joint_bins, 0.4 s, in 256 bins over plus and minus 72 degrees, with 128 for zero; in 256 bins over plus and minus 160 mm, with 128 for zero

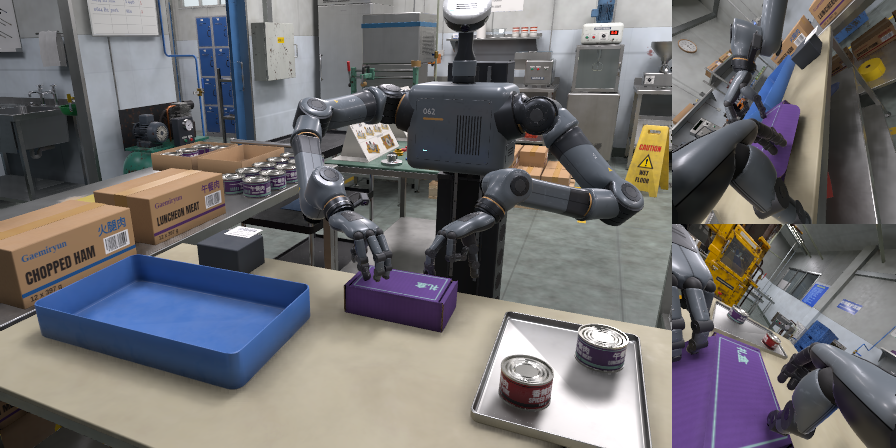R joints 83 39 -103 66 -1 18 95, 696 52 940, 19 32 -93, 46 81 37, 40, tips 16 19 124, 26 75 125, 6 75 124, -13 40 67. L joints 10 49 -25 129 38 -59 2, 532 157 904, 27 2 -96, -69 71 -17, 89, tips 17 7 123, 28 -100 125, 6 -98 125, -13 -40 67. Torso joints 635. Base. Camera 1543 490 1371, -80 -50 -32, -52 85 -2

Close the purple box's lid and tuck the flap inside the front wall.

131 132 127 132 128 128 130 69 128 131 128 128 124 128 128 124 128 128 128 128 123 130 131 139 115 129 131 241 128 128 128 128 128 128 128 127 127 128 128 128 128 128 128 128
